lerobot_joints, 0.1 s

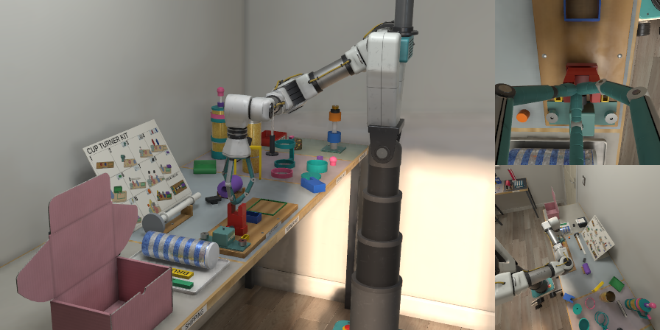R joints 59 -3 -87 96 58 -98 -48, 414 208 117, 3 0 -100, -81 58 -2, 0, tips 0 -8 194, 4 1 197, -4 1 197. Torso joints 481. Base. Camera -275 2149 869, 30 -91 -30, -95 -32 0
{"j1.pos": 59.3, "j2.pos": -2.8, "j3.pos": -86.8, "j4.pos": 96.4, "j5.pos": 58.2, "j6.pos": -97.8, "j7.pos": -48.2, "grip.pos": 0, "thumb_x.pos": 0.0, "thumb_y.pos": -7.6, "thumb_z.pos": 194.0, "index_x.pos": 3.9, "index_y.pos": 0.6, "index_z.pos": 196.9, "middle_x.pos": -4.3, "middle_y.pos": 0.7, "middle_z.pos": 196.7, "t1.pos": 480.5, "forward.pos": 0.0, "left.pos": 0.0, "turn_left.pos": 0.0}

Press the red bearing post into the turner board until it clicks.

{"j1.pos": 57.8, "j2.pos": -3.4, "j3.pos": -88.5, "j4.pos": 93.4, "j5.pos": 57.5, "j6.pos": -95.2, "j7.pos": -49.7, "grip.pos": 7, "thumb_x.pos": 0.0, "thumb_y.pos": 4.2, "thumb_z.pos": 191.4, "index_x.pos": -15.4, "index_y.pos": -8.6, "index_z.pos": 187.3, "middle_x.pos": 15.1, "middle_y.pos": -8.7, "middle_z.pos": 187.3, "t1.pos": 479.6, "forward.pos": 0.0, "left.pos": -0.1, "turn_left.pos": 0.0}
